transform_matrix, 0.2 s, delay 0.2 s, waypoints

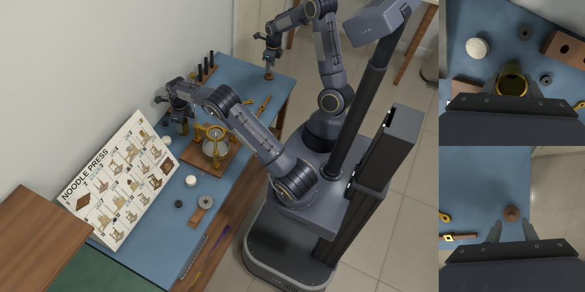R 420 -438 867, 0 0 -100, 0 -100 0, 44. L 609 51 844, 0 0 -100, 26 -97 0, 56. Base. Camera -28 857 2077, 29 -51 -81, -87 -48 -1
right matrix: 1.000 0.000 -0.003 0.420 0.000 -1.000 -0.002 -0.438 -0.003 0.002 -1.000 0.867; gripper: 0.044
left matrix: 0.966 0.260 -0.004 0.609 0.260 -0.966 -0.001 0.051 -0.005 0.000 -1.000 0.844; gripper: 0.056
base: 0.000 0.000 0.000

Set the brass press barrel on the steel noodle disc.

right matrix: 1.000 0.000 -0.003 0.421 0.000 -1.000 -0.002 -0.438 -0.003 0.002 -1.000 0.867
left matrix: 0.968 0.249 -0.003 0.600 0.249 -0.968 -0.004 0.041 -0.004 0.003 -1.000 0.874; gripper: 0.046
base: 0.001 0.000 0.001
